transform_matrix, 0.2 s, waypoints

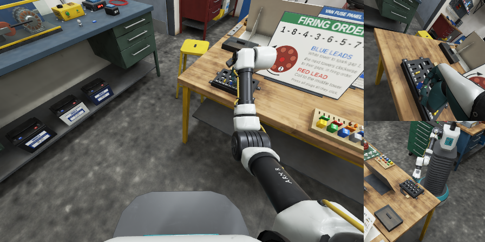R 676 -272 67, 3 0 -100, 100 3 3, 3, tips 18 33 107, 18 57 108, 6 44 65, -10 42 58, -22 41 52. Base. Camera 103 -4 530, 59 -1 -81, -1 -100 0
matrix: -0.031 0.999 0.027 0.676 1.000 0.031 -0.003 -0.272 -0.004 0.027 -1.000 0.067; gripper: 0.003; thumb: 0.018 0.033 0.107; index: 0.018 0.057 0.108; middle: 0.006 0.044 0.065; ring: -0.010 0.042 0.058; little: -0.022 0.041 0.052
base: 0.000 0.000 0.000

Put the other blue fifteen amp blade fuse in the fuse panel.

matrix: -0.147 0.989 0.025 0.706 0.989 0.147 0.001 -0.242 -0.003 0.025 -1.000 0.067; gripper: 0.000; thumb: 0.018 0.037 0.105; index: 0.020 0.052 0.106; ring: -0.010 0.043 0.058
